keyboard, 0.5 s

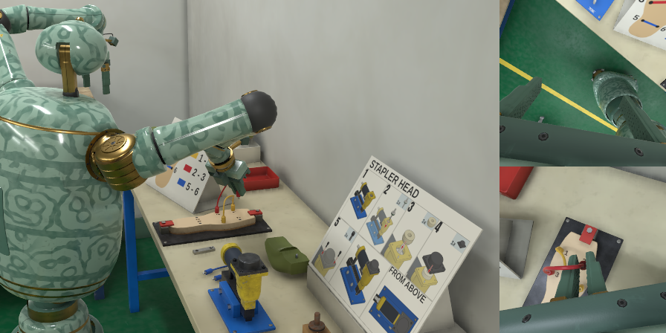R -23 740 1811, 32 83 45, 81 0 -58, 11. L -479 528 2143, 0 100 0, 66 0 -75, 110. Base. Camera 861, 0 35 94, 100 -1 0

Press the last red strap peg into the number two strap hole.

R> d2 f48 q1 x11
